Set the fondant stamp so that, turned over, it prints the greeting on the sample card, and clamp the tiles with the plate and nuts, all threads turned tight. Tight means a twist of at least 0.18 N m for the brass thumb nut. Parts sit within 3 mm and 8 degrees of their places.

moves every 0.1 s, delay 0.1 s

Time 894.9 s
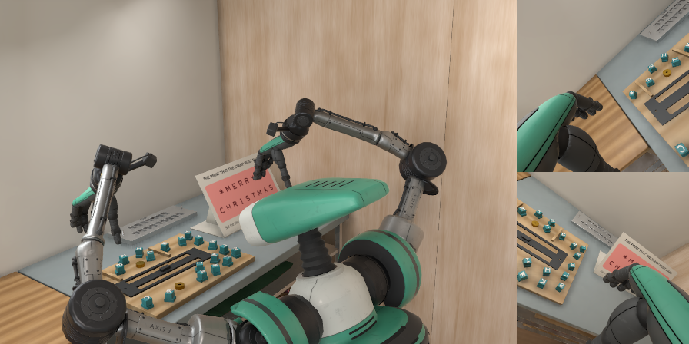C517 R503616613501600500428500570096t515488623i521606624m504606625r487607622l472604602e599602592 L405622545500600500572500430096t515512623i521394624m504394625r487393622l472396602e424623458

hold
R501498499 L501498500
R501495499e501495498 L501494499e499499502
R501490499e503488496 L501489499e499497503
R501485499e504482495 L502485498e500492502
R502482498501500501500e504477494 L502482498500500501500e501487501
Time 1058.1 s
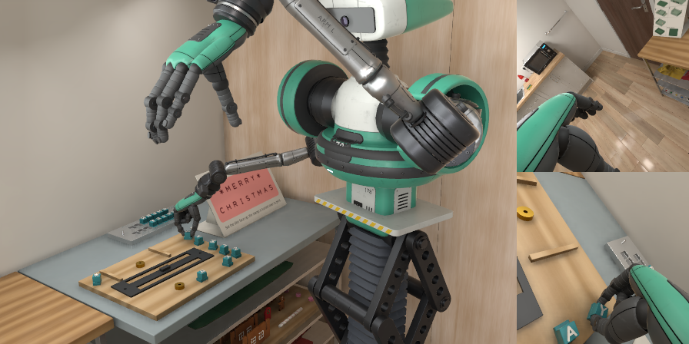C517 R435669654500600500401500516005t515532624i516560625m507544566r490540558l478541553e543606660 L476537433500600500584500554096t515512623i521394624m504394625r487393622l472396602e560546447

R485469509500506500500
R472475516499509500500m500501498r500501499l500501499
R461484523500511499500
R454491527500512499500e454499503
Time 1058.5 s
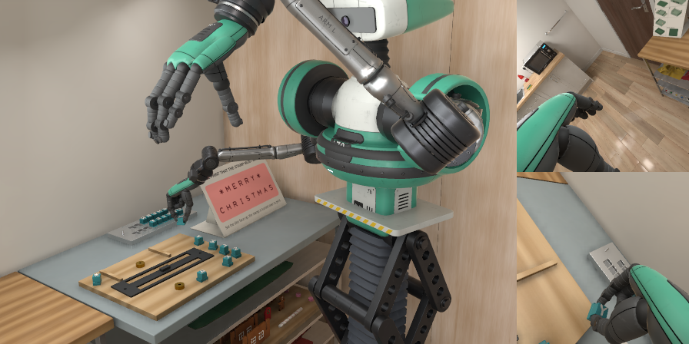C517 R428658659499600499403500525005t515532624i516560625m507545563r490541556l478542551e538605662 L476537433499600500584501554096t515512623i521394624m504394625r487393622l472396602e560546447

R452496528500513500500r499502499e452497501
R452498529500513500500
R452499528501512500500
R453501527501512501500
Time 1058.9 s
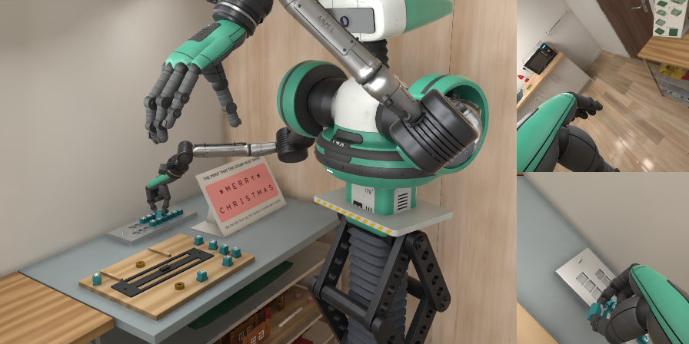C517 R409656671501600499409501541005t515532624i516560625m507545563r490543556l478542551e519604663 L476537434500600500584500554096t515512623i521394624m504394625r487393622l472396602e560546447

R456504525501511501500
R462507522501510501500
R469511518501509500500
R479515513501507501500
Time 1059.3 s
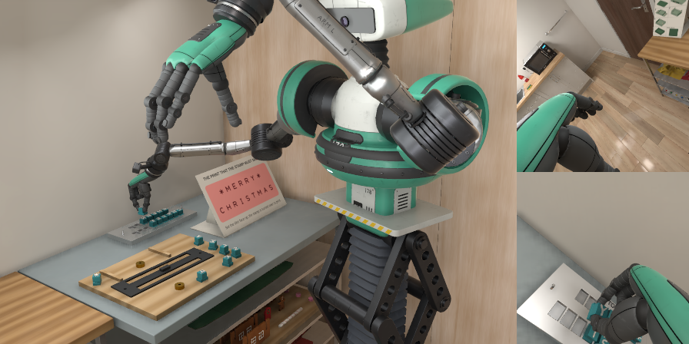C517 R393658681501600499416501554005t515532624i516560625m507545563r490543556l478542551e500601659 L476537433500600500584500554096t515512623i521394624m504394625r487393622l472396602e560546447

R488517508501505501500
R495518503501503501500
R498516500
R500511499
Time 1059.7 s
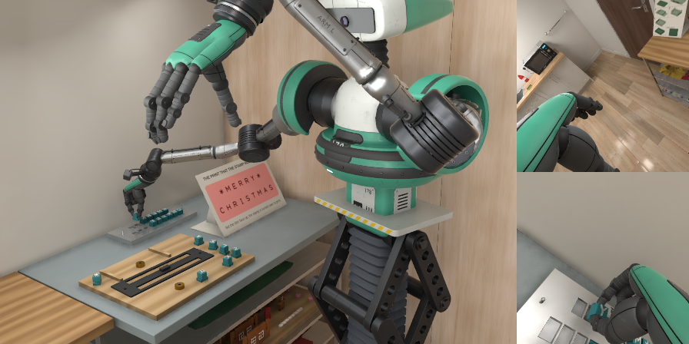C517 R388665684500600499420501560005t515532624i516560625m507545563r490543555l478542551e491600654 L476537433500600500584500554096t515512623i521394624m504394625r487393622l472396602e560546447

hold
R500501500
hold
hold
R500503503500502500500
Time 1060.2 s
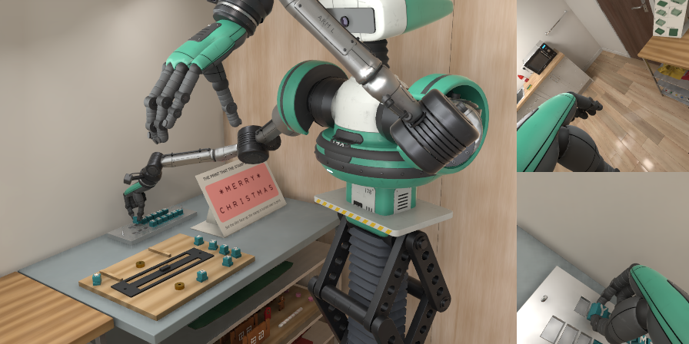C517 R388667684500600500420500560005t515532624i516560625m507545563r490543555l478542551e490601652 L476537433500600500584500554096t515512623i521394624m504394625r487393622l472396602e560546447

R499506505500503500500
R499507505
R499505504
R500504503
